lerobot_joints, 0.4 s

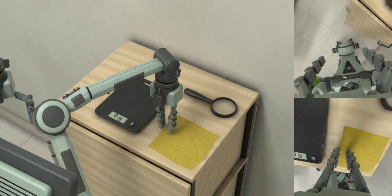R joints 138 -17 104 92 45 92 155, 439 -444 33, 0 1 -100, -71 -70 0, 20. L joints 155 13 -112 78 -29 102 -121, 407 -3 164, 0 0 -100, 0 -100 0, 116. Torso joints 268. Camera -560 -248 1112, 72 -10 -69, -17 -98 -4
{"right_j1.pos": 137.6, "right_j2.pos": -17.1, "right_j3.pos": 103.6, "right_j4.pos": 92.5, "right_j5.pos": 45.1, "right_j6.pos": 91.6, "right_j7.pos": 155.4, "right_grip.pos": 18, "left_j1.pos": 155.0, "left_j2.pos": 12.7, "left_j3.pos": -111.7, "left_j4.pos": 77.7, "left_j5.pos": -28.5, "left_j6.pos": 102.4, "left_j7.pos": -120.8, "left_grip.pos": 100, "t1.pos": 268.2}

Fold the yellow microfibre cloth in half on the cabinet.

{"right_j1.pos": 136.3, "right_j2.pos": -17.3, "right_j3.pos": 104.0, "right_j4.pos": 94.3, "right_j5.pos": 46.3, "right_j6.pos": 89.9, "right_j7.pos": 154.5, "right_grip.pos": 18, "left_j1.pos": 154.9, "left_j2.pos": 12.5, "left_j3.pos": -111.8, "left_j4.pos": 77.5, "left_j5.pos": -28.5, "left_j6.pos": 102.5, "left_j7.pos": -120.9, "left_grip.pos": 100, "t1.pos": 268.2}
